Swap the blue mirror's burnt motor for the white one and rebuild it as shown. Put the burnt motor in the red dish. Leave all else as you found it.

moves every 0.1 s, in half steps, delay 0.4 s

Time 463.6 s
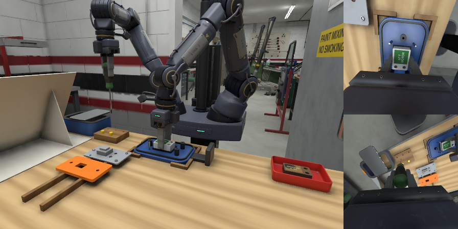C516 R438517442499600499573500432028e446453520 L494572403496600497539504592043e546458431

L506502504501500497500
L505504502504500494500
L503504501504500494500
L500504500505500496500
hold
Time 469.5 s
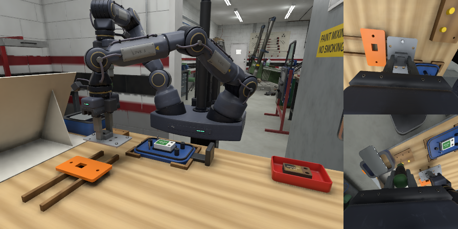C516 R438517442499600499573500432028e446453520 L448559391500600500540500592033e517485426

L565498520
L564498518
L567498519
L564498518
L564498518
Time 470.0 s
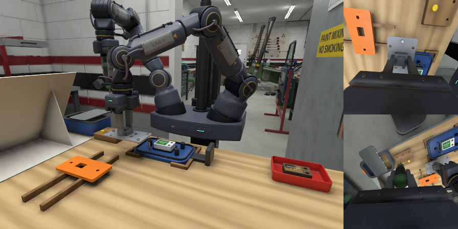C516 R438517442499600499573500432028e446453520 L464559396500600500540500592033e528470429

L565498520
L565498520
L557504517
L546512514
L530526508
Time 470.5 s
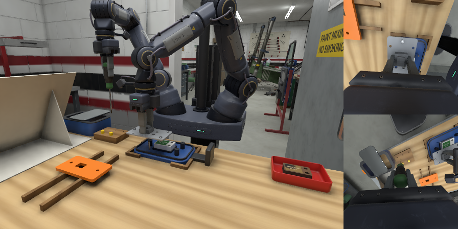C516 R438517442499600499573500432028e445453520 L481559401500600500540500592033e540460431

L512534503
L503524501
hold
hold
hold
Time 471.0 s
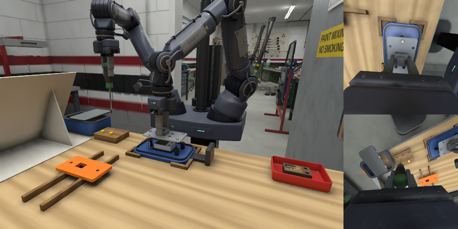C516 R438517442499600499573500432028e445453520 L493563404500600500540500592033e548455433

hold
L501504502
L500508500
L500506500
hold
hold
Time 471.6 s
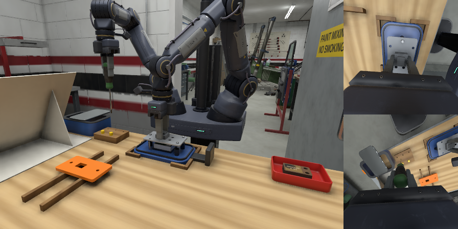C516 R438517442499600499573500432028e445453520 L493565404500600500540500592033e547457432

hold
L503500501500502500500
hold
L503498501
hold
hold
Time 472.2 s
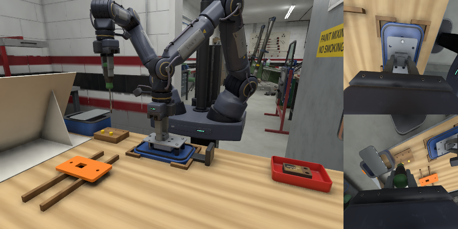C516 R438517442499600499573500432028e445453520 L492566404500600500540500592033e546457432

L503502501
L503504501
L503506501
L503506501
hold
L503498501
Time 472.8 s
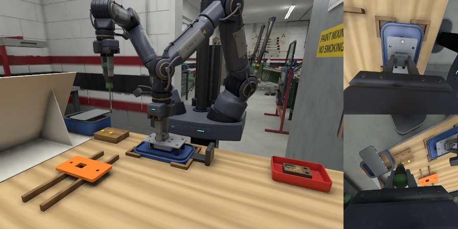C516 R438517442499600499573500432028e445453520 L492567404500600500541500591033e546457431

hold
hold
L503502501
L503508501
hold
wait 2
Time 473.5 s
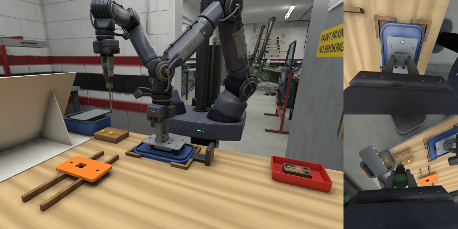C516 R438517442499600499573500432028e445453520 L492568404500600500541500591033e545458431

hold
hold
L504504503500500500519
hold
hold
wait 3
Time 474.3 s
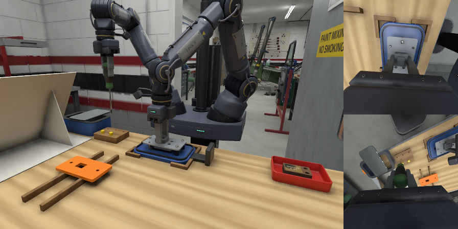C516 R438517442499600499573500432028e445453520 L492569404500600500541500591033e545458431

R521500488 L503478501
R554504464 L504438500
R578508445500500500500 L521418497501496502500
R586508439 L549432490501488502500
R585508440 L576458484500480500500
R585508440 L593474482500474500500e563476521
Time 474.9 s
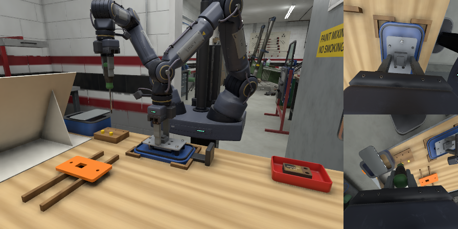C516 R439517441499600499573500432028e444454520 L492568405500600500541500591052e545458431

R583508441 L602482481500472500500
R584508443 L605484479500472500500
R584508443e508526404 L604486477499472498500
R585508440 L605486479501472497500
R565512454 L605486479502472499500
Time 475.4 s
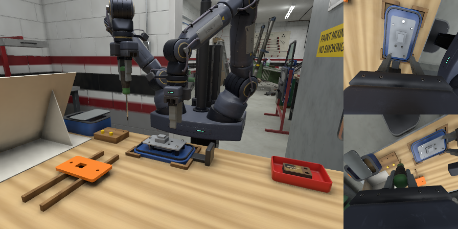C516 R460520425499600500573500432028e433461499 L507553401499600500528500596052e562450436

R530518479 L603484480500472500500
R508516498 L602484481499472498500
R500508504 L603484480499472498500
R499502503 L603484480499472498500
L603486480499474498500
